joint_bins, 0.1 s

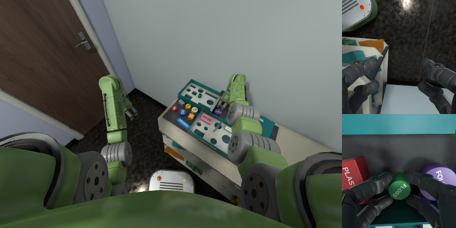R joints 15 50 9 25 148 101 -12, 653 -356 50, 0 0 -100, -82 57 0, 18, tips 18 -16 147, 18 17 147, -18 18 146, -18 -18 146. L joints 15 -18 72 63 108 162 -25, 463 297 161, 0 0 -100, 48 88 0, 58, tips 18 37 147, 18 -37 147, -18 -37 147, -18 37 146. Torso joints 747. Base. Camera 103 4 779, 52 4 -85, 7 -100 0

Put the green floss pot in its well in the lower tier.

128 129 127 127 129 127 129 18 128 130 128 128 127 128 128 126 128 128 130 128 128 128 128 128 128 128 128 117 128 128 128 128 128 128 128 128 128 128 128 128 128 128 128 128
